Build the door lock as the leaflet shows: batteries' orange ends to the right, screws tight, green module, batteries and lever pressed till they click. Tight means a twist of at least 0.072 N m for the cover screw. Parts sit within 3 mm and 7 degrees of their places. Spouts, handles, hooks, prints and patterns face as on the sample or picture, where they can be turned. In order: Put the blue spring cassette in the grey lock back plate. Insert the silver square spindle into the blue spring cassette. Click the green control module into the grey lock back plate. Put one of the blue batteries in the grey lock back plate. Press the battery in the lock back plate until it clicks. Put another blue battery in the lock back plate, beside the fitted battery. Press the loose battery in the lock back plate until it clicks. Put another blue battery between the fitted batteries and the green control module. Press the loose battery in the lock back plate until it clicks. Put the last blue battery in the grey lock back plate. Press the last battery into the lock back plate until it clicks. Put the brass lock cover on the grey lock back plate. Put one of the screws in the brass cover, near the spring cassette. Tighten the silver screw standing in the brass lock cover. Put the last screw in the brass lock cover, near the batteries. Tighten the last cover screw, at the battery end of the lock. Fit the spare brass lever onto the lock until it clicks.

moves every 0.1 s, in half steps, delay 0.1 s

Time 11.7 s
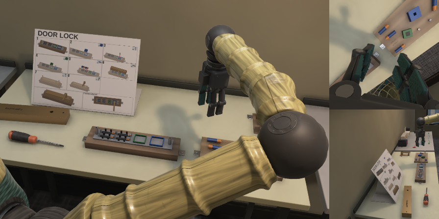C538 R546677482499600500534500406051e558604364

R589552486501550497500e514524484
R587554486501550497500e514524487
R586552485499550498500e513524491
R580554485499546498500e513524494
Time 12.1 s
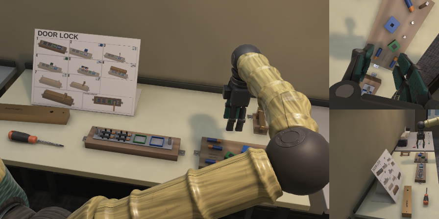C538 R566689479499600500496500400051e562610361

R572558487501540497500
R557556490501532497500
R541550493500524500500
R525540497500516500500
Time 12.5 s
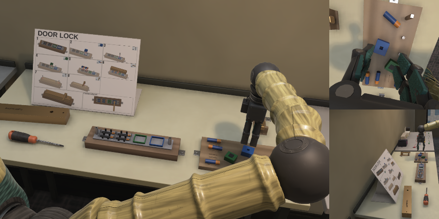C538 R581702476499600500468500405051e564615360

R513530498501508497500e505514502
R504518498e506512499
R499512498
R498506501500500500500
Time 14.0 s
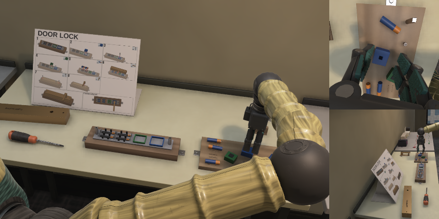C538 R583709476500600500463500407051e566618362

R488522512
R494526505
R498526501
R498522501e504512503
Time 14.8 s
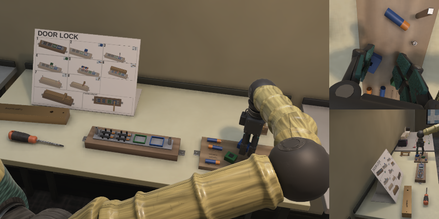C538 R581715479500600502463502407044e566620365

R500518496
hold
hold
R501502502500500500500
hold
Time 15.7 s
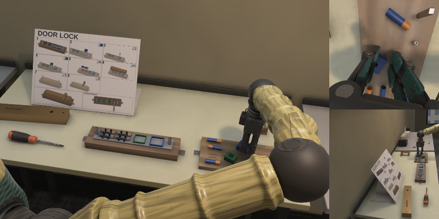C538 R581715479500600502463502407028e566620364

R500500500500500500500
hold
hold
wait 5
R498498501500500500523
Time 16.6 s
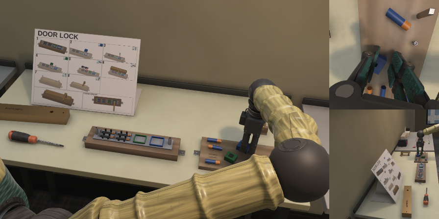C538 R581715479500600503463502407029e566620364

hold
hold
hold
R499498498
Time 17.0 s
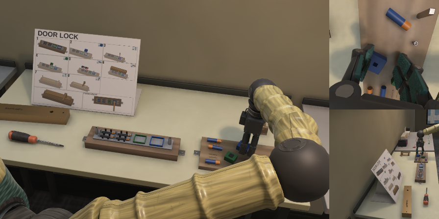C538 R581715479500600503463502407052e566620364

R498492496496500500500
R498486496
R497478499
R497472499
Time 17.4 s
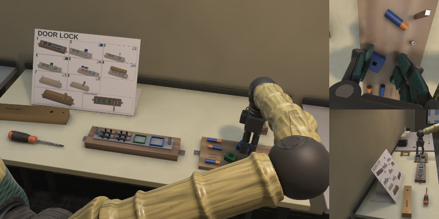C538 R581713479500600500463500407052e565619365

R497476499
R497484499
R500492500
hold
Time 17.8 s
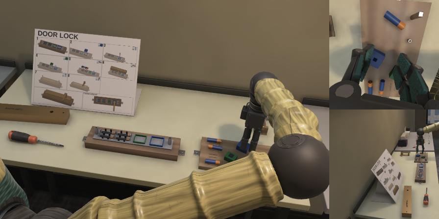C538 R581709478500600501463501407052e565617364

hold
hold
R494502510498512501500
R487504520498522501500e494492528
R487506524499524498500e494494528
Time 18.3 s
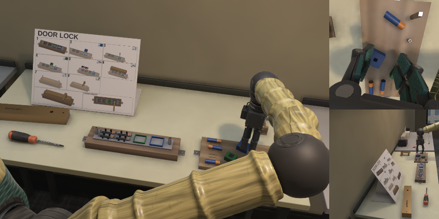C538 R581709479500600500460500408052e564616365

R487506520500520500500
R492502515500516500500
R494502510500512500500
R495502504
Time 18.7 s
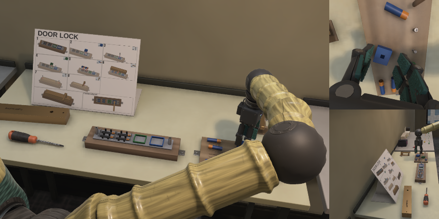C538 R579710484500600499446499416052e563614371

hold
hold
R498510501
R498522501502498499500
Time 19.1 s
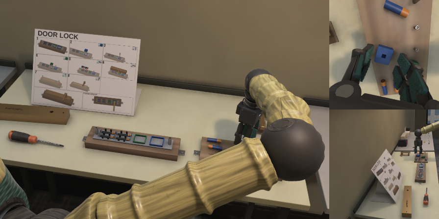C538 R579711484500600499444499417052e562614372

R500526500
R500522500
R498516501
R498510501
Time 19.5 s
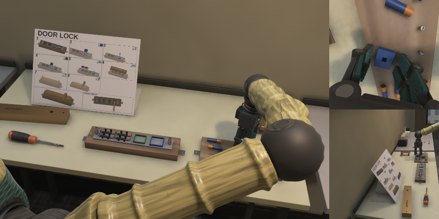C538 R579716484500600500445500417052e563615373

hold
hold
R498498501500500500477
hold
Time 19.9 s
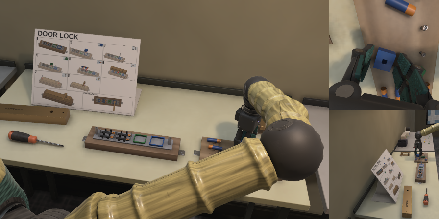C538 R579717484500600500445500417052e563616373

hold
hold
hold
hold
R495484498e501500493
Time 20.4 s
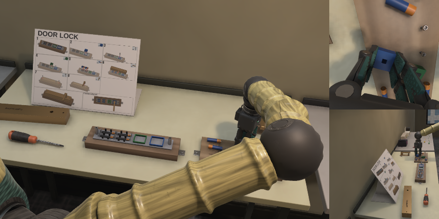C538 R579717484500600500445500417035e563616373

R486468498500498500500e498492487
R462460499500494500500e494482487
R436462500499490498500e489476492
R411468501499486498500e487474495
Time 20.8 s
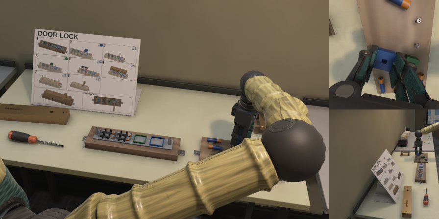C538 R573711484500600500447500415035e562614371

R398476501500484500500e487474500
R393480499501484502500e485472505
R391482500499482503500e483472511
R389482501499482503500e482474513
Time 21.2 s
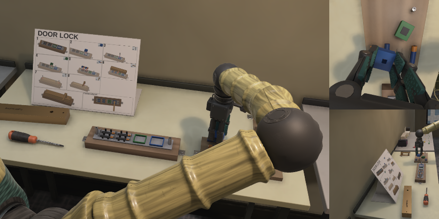C538 R551706484501600501458501409035e559608371

R389482501498484501500e481474516
R391482500500482500500e479472521
R391484500501482502500e478472524
R391486500499484503500e476474528
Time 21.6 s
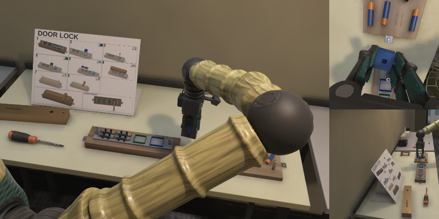C538 R527702484501600500471501404035e554601375

R397494499499484503500e476476532
R411506501499486503500e478482533
R429516501501488502500e483490533
R453524501501492502500e491500527
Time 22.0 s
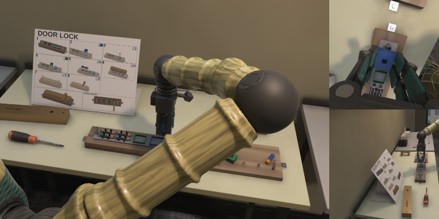C538 R506702484501600500482500402035e549595382

R476526501e497504521
R491522500e500506513
R498514501500500500500e501506506
R498506501
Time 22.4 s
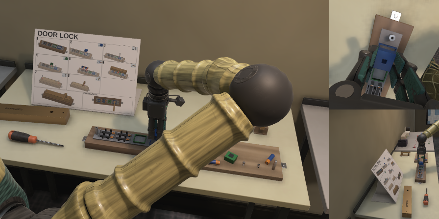C538 R501707484500600500484500401035e547595386

hold
R500500500
hold
hold
hold
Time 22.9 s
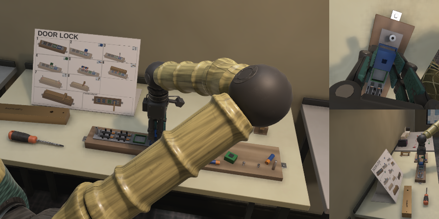C538 R501708484500600500484500401035e547596387

hold
hold
R500500500
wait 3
R499500498500498500500
R497502495
R497506495500498500500
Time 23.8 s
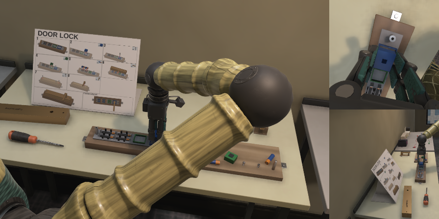C538 R501708484500600500485500401035e547596387

R498508496
R499510498
R500510500
R500508500
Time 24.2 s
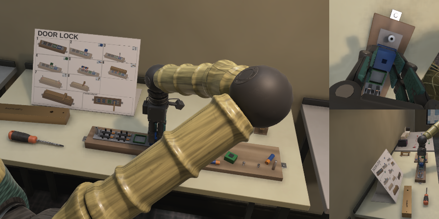C538 R501710483500600500486500401035e548596387

R497508499
R497510499
R500510500
R500506500
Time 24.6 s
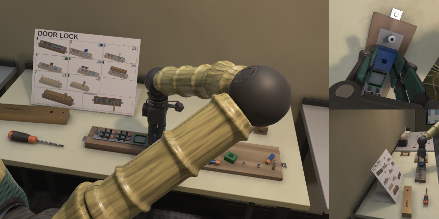C538 R501712483500600500486500401035e548596388

R500500500
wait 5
R498500501500500500511
hold
hold
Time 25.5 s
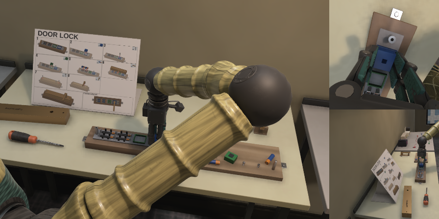C538 R501712483500600500486500401035e547596388

hold
hold
hold
R500484500
R504470498
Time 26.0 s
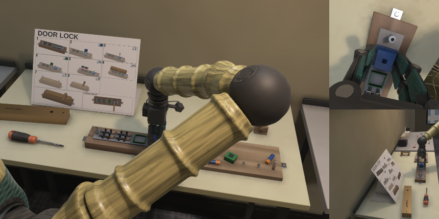C538 R501712483500600500486500401046e547596388

R513464496
R531466491500500500480e514504464
R558474487e525516452
R582486480e531524445
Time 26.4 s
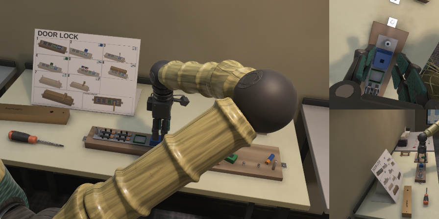C538 R506704482500600500486500401040e549595382

R594494478e534532443
R599498478499500498500e533536444
R600498478e530536447
R599500476e528536448
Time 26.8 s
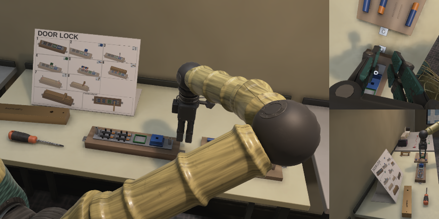C538 R527703477499600501486500401026e556602370

R602500477e525536452
R600502478e521534456
R600500478499502498500e518534460
R600500478e518534464
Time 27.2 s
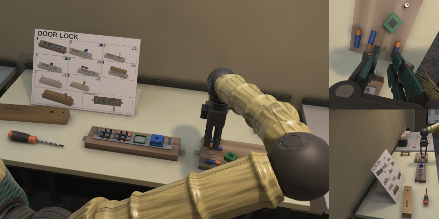C538 R550704472499600501486501401026e562611358

R600498478e515532468
R600500478e514530473
R600500478e512528474
R600500478e511526481
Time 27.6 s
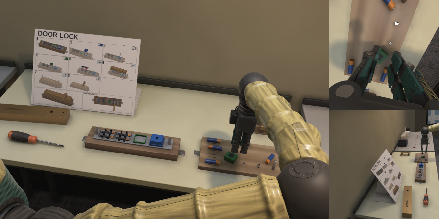C538 R572704467499600501485500401026e566619350

R598500477e509524487
R594498478e507520492
R582498482e505514497
R565500486e504510500
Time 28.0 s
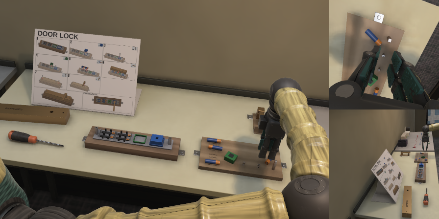C538 R594704462499600501485500401026e568625346

R544502490e504508503
R528502493e502504504
R516502497e502504504
R508502498e502504504
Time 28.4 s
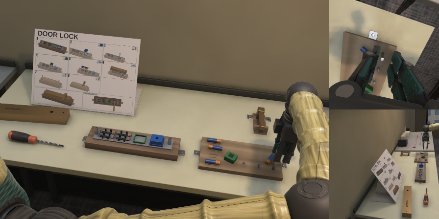C538 R603705460500600500485500401026e569627346

Re503506501
hold
hold
R496498502
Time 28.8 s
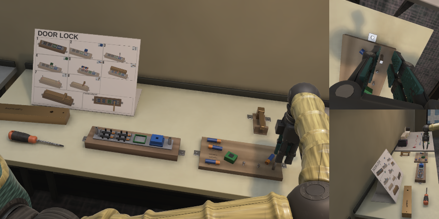C538 R604705460500600500485500401026e569627346

hold
hold
hold
R497500499
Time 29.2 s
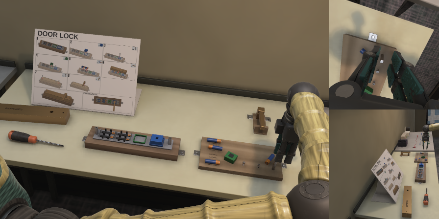C538 R604705460500600500485500401026e569627346

hold
hold
R500502500
hold
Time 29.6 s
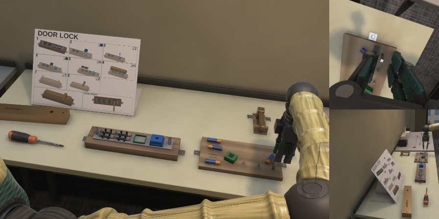C538 R604705460500600500485500401026e569627346

R500506500498500501500
R501516502498498501500
R501526502
R500530500500498500500
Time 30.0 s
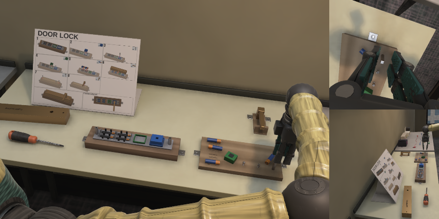C538 R604708461500600500486500401026e569627347

R498526501
R496520502
R496514502
R496510502e504512498
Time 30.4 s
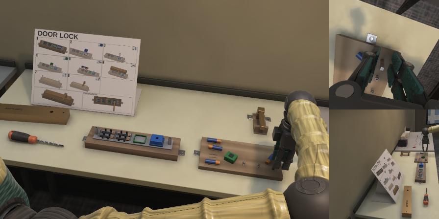C538 R604714461500600500487499401026e570628349

R496504500e504512498
hold
hold
hold
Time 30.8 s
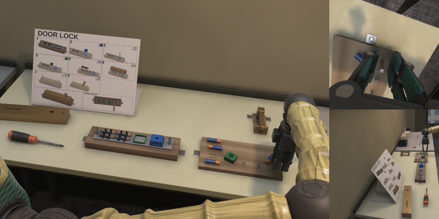C538 R604715461500600500487500401026e570630348

R498498501500500500474
hold
hold
hold
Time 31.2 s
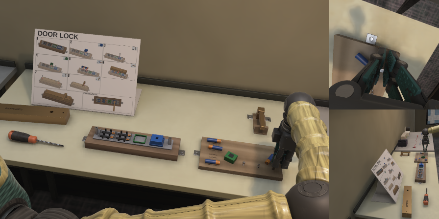C538 R604715461500600500487500401007e570629349

R497500499
hold
hold
hold
hold
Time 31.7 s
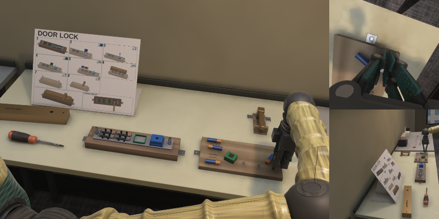C538 R604715461500600500487500401007e570630348

R498484501
R498466501
R489452501
R475450503e495484494
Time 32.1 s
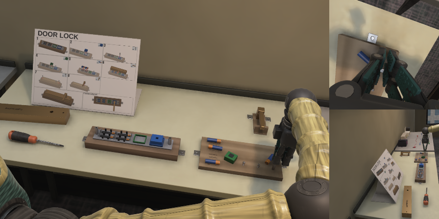C538 R604710461500600500487500401007e570628348

R452452510e496486495
R428460517e493482499
R410474522e491478504
R400484522e492478511
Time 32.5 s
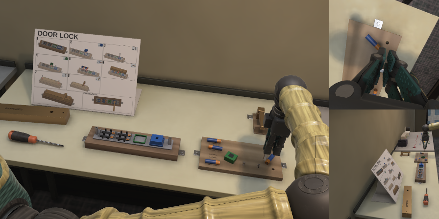C538 R593701463500600500487500401007e568623347

R393488523e492480511
R393490523e492480515
R398494523501502502500e491480518
R401496524e489476523
